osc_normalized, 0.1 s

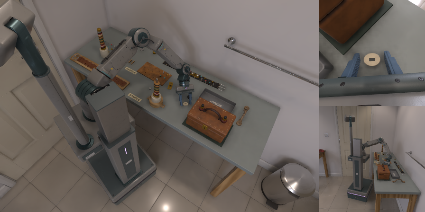R -182 -493 16, -56 29 -78, 47 88 0, 51. Base. Camera -650 170 1118, 42 -38 -82, -64 -77 3

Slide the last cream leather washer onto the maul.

[0.001, 0.003, 0.000, -0.003, -0.012, 0.000, 0.48, 0.000, 0.000, 0.000]
